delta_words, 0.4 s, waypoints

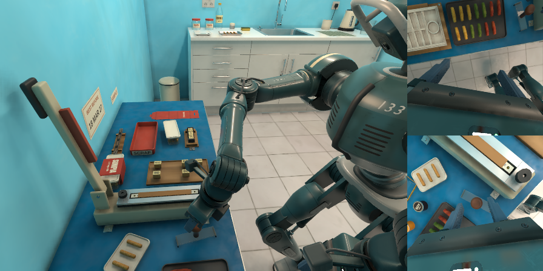R -9 503 374, -30 93 20, 55 0 84, 55. L 173 412 151, -32 94 9, 29 0 96, 110. Camera 1333, 1 55 83, 100 -2 0

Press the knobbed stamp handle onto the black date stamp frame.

R down 36 away 2 cw 1 close 11 L left 1
